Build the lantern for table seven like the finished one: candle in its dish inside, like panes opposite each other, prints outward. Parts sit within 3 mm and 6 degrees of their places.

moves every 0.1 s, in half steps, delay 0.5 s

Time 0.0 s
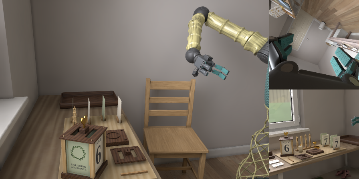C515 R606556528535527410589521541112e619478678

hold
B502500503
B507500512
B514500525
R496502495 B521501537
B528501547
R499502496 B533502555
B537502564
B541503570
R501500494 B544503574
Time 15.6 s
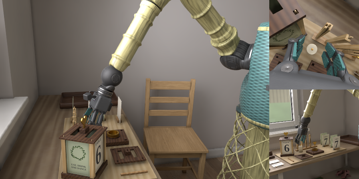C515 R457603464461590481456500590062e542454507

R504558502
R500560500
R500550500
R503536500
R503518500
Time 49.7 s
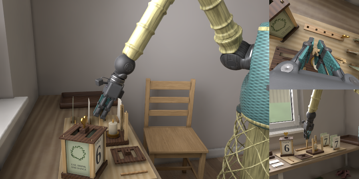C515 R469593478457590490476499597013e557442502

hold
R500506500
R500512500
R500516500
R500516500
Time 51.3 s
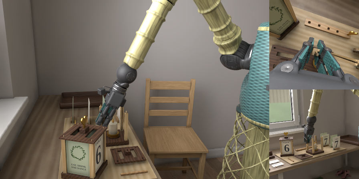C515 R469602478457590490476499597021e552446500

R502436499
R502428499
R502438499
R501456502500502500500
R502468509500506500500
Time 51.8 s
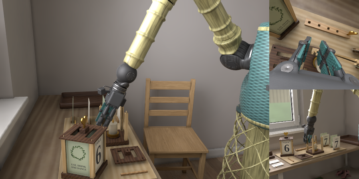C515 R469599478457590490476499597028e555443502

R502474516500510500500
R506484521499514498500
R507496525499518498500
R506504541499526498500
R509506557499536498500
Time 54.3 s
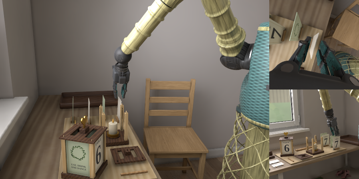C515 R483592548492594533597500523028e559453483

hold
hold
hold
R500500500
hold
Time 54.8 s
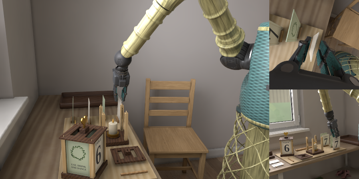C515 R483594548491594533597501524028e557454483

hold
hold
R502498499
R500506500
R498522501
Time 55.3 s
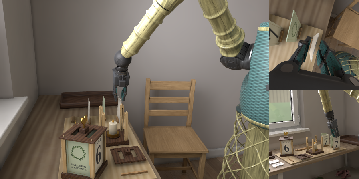C515 R482594548492594533597500524028e557454483

R498532504
R500532503500498500500
R500522500
R502510499
hold
hold
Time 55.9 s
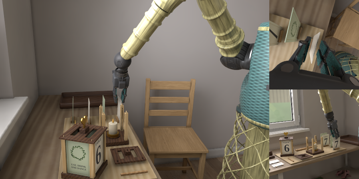C515 R482598548492594533597500524028e555456483

R500498500500500500472
hold
hold
hold
hold
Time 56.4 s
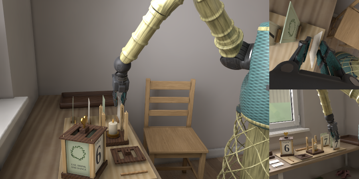C515 R482602548491594533597500524028e553458484

hold
R502488499
R502470499
R502450499
R503434498
R503418490
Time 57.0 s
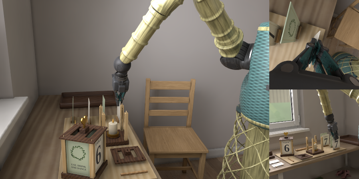C515 R482602548491594533597500524001e553458484

R504406479
R506404462
R511412446
R510432444
R507456454
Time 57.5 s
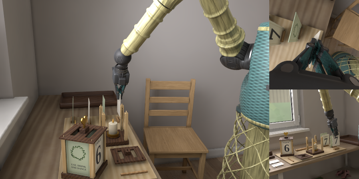C515 R482587547491594533597501525001e561450483

R505470461
R506474459
R510470444
R515464422
R519464407
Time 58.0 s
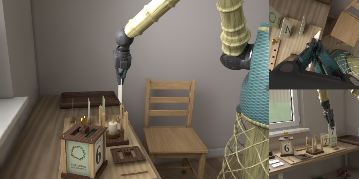C515 R484567535491594533597501524001e579444475

R520472398e556500474
R518480400e539478505
R516486409e523464530
R510496429e507464538
R507512454e492476532
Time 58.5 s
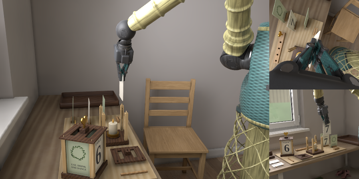C515 R488558518491594533597501524001e592445466

R504520476e484486522
R503520490e487496510
R502512499e492502503
Re496502501
hold
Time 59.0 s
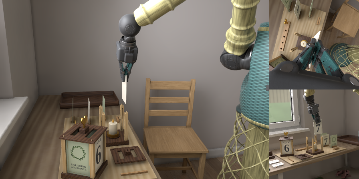C515 R491557496491594534597500524001e598439470

hold
R500500500
R500504500
R500510500
R498516501
R500518500
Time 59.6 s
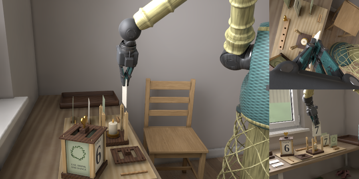C515 R492559495491594533597500524001e596438471

R501518502
R501518502
R500516500
R502516499
R502512499
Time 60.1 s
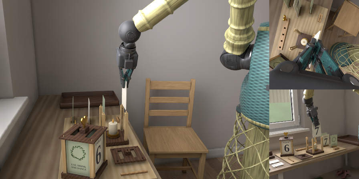C515 R491563495491594533597500524001e595440471

hold
R501500502
hold
hold
R500518500
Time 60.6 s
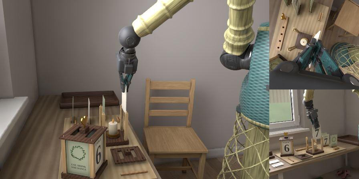C515 R491567495491594533597500524001e593441470

R500538500
R500554500
R500560500
R502562499
R502560499
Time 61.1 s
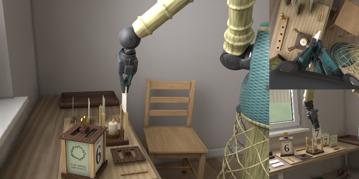C515 R491570496491594533597500524001e592442470

R500558500
R500556500
R500544500
R502532499
R502522499
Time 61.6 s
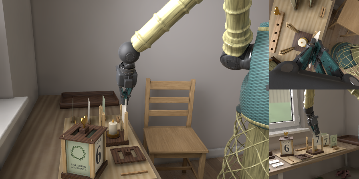C515 R491586496491594533597500524001e584449466

R501518502
R500510500
hold
hold
R500504500500500500512
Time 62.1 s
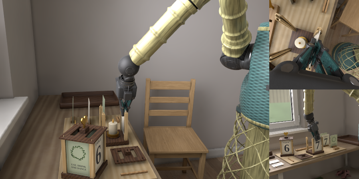C515 R491596496491594533597500524001e579455464

hold
hold
hold
R502484499
R502464499
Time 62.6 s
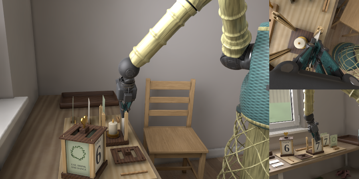C515 R491597496491594533597501524001e578456463

R502450499
R501448502
R500450503
R498454504
R493462513
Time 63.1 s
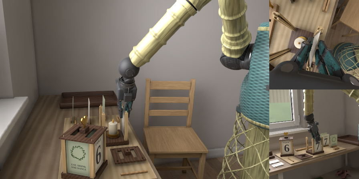C515 R491594495491594533597501524018e580454464

R485472529
R479486539502500499510e478488527
R480496536e474494525
R476504541e469500522
R470508556e457502526
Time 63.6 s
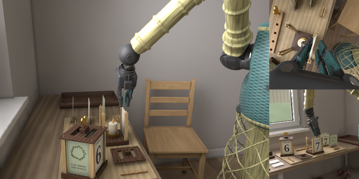C515 R491581497491594533597501524018e585448467

R459514575e444504539
R452516588500502500500e436506548
R450516595e434508552
R450514592e435508553
R451516594e435512556
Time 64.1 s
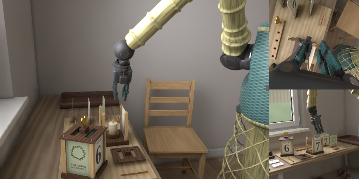C515 R483580511492594534597500525028e577446474

R451516594e437514556
R453514590e443514557
R457512582e448514553
R465516563e458516540
R479522539e468518525
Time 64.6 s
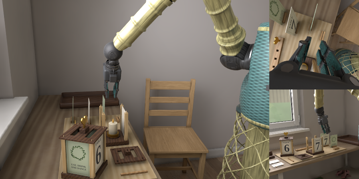C515 R470585533492594534597499524028e559449489

R491526517e479518509
R499528506e484518499
R502520499e490514497
R502508499e496506498
hold
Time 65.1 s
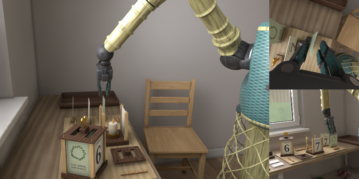C515 R460590552492594533597500524028e545453501

hold
hold
hold
R502514499
R500530497
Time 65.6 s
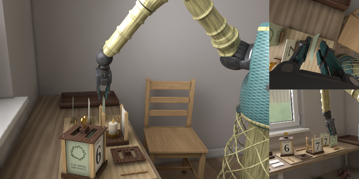C515 R459594553492594534597500524028e543455502

R500536497
R499530498498498501472
R500516500
R503502500500500500500
hold
R502496499
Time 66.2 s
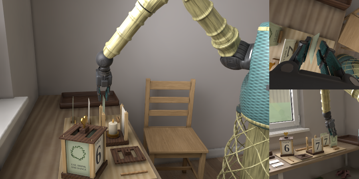C515 R460598553492594534597500524028e541459501

R501480502
R501464502
R503458498
R504462495500498500500
R503468490500492500500
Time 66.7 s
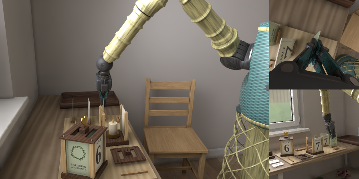C515 R459601553492594533597500524001e540460501

R506472485500484500500
R510472477500478500500
R513472467500472500500
R516464455500458500500
R520456444500448500500
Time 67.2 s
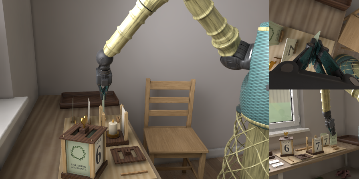C515 R460592552491594533596500527001e544454502

R524448436500440500500
R526446432499436498500
R526446429499436498500
R524448430497436500500
R524448430497436500500
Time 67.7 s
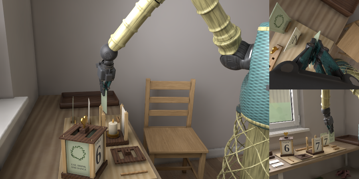C515 R463585544482594529585500553001e555442505

R526446432500436500500
R524448433500436500500
R524450433499438498500e521470605
R520458444499446498500e512480600
R515468458497458500500
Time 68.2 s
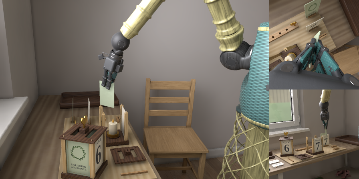C515 R469570525469594514540500591001e569426521

R511488469497472500500
R508506481500484500500
R504516492
R500516497500498500500
hold
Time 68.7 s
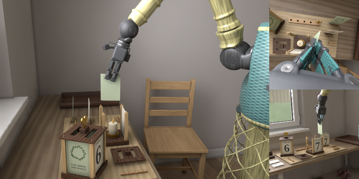C515 R476557508466594494483500599001e575419543

hold
hold
R502500499
hold
R500506500
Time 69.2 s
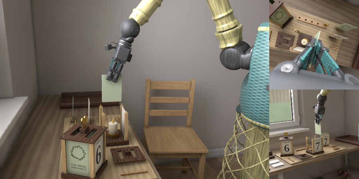C515 R477559505467594492475500597001e572420545

R500512500
R500518500
R500518500
R502516499
R502516499
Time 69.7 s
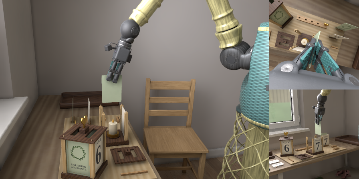C515 R477560505467594492476500597001e572420545

R502516499
R500516500
hold
R503502500
hold
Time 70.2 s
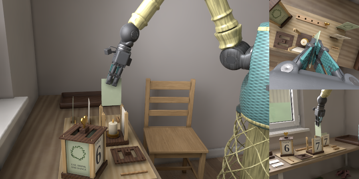C515 R477565505467594492476500597001e569422543

hold
R500518500
R500538500
R500554500
R500558500
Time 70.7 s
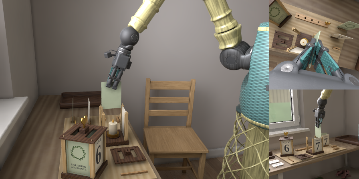C515 R477567505467594491476500597001e568423542

R502560499
R502560499
R501560502
R501556502
R501544502
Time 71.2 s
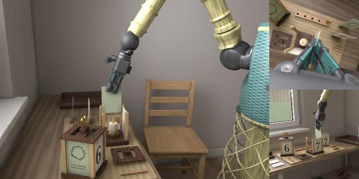C515 R476576505467594492476500597001e562427537

R502530499
R502520499
R502516499
R500510500
hold
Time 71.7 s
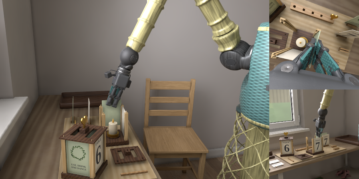C515 R476592505467594491476500597001e552435530

hold
hold
R502500499500500500512
hold
hold
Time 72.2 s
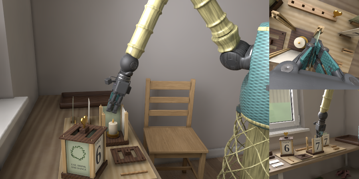C515 R476597505467594491476500597001e550437528

hold
R501488502
R500466500
R502450499
R502446499
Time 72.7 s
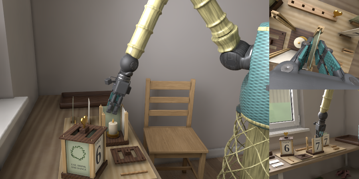C515 R477597505467594491476500597018e550437528

R500452500
R497462502500504500500
R493474508500510500510
R489486509500514500500
R485496514500520500500
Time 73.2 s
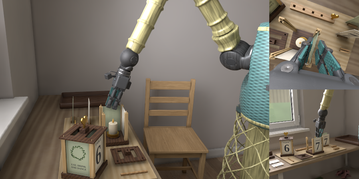C515 R477588505467594491476500597018e555432532

R479504522500530500500
R469506529502540499500
R460506536502550499500
R455508543501558502500e487528431
R453508547501562502500e483536429
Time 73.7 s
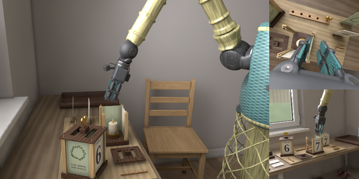C515 R474582508466594496489501599028e559430531

R453508547500564500500
R452508545500564500500
R452508545501562502500
R454508546501562502500
R454508546503562500500
